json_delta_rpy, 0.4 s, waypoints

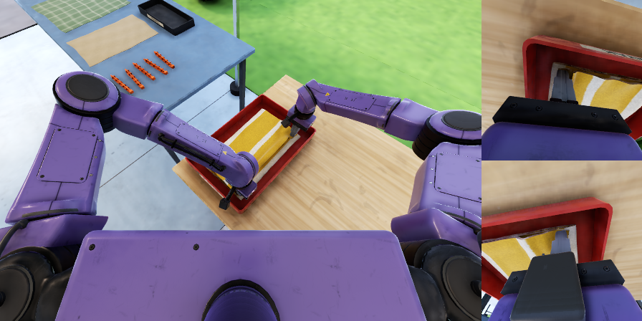R 551 -227 26, 0 0 -100, -67 -74 1, 0. L 296 -1 26, 1 -1 -100, 68 74 0, 0. Base. Head 0 64. Camera 111 0 663, 44 0 -90, 0 -100 0

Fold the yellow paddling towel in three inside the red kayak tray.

{"right": {"position": {"x": 0.4, "y": -0.7, "z": -3.5}, "rotation": {"roll": -0.2, "pitch": 0.0, "yaw": 0.0}}, "left": {"position": {"x": -0.8, "y": 1.0, "z": 8.7}, "rotation": {"roll": 0.6, "pitch": 0.7, "yaw": 0.0}, "grip": 0.16}, "base": {"forward": 0.2, "left": 0.0, "turn_left": 0.0}, "head": {"pan": 0.0, "tilt": -0.1}}
